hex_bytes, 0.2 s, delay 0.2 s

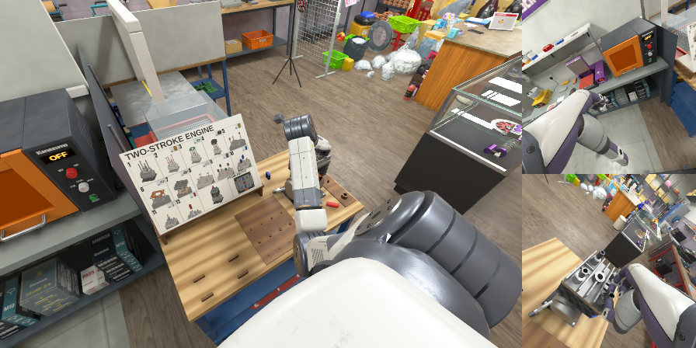R 176 575 603, 1 100 1, 76 -1 65, 2, tips 15 35 107, 19 59 109, 6 45 63, -10 43 56, -22 41 51. L -575 303 -156, 12 98 12, 70 0 -71, 96, tips 15 12 123, 21 -106 124, 4 -106 125, -13 -107 122, -28 -104 102. Base. Head -44 47. Camera 817, 0 73 68, 100 0 0

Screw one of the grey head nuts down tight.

8028047FF800800800DB380C7E18017FE8167FA8007F184B8017E982A7FD7F6832800800800800800800000800800800800800800800800800800800800800800800800800800800800
